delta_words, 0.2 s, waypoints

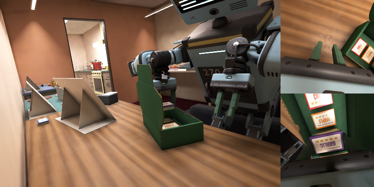R 85 215 698, 0 100 0, -97 0 -23, 79. L 244 188 480, -39 87 -31, -62 1 79, 30. Base. Camera 321, -2 21 98, 99 11 0

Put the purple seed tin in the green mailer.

R down 33 close 10 L right 0 B500500500
